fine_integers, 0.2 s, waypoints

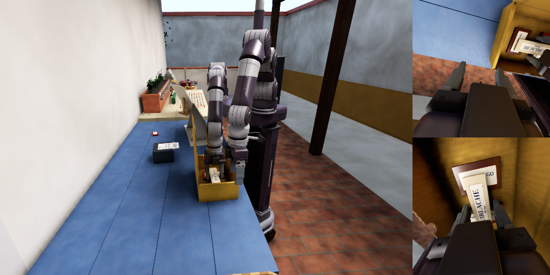R 377 216 811, 1 0 -100, 89 -46 1, 54. L 413 401 926, 0 -1 -100, -45 -89 1, 69. Base. Camera 851 878 1344, -50 -77 -39, -83 55 -1
37741,21595,81116,26814,16353,132,5362,41294,40109,92601,30505,-7249,-14,6914,0,0,0

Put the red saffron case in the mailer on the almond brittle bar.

37757,21661,84201,26775,16494,84,7562,41320,40114,92578,30455,-7388,-78,6914,-11,-46,7
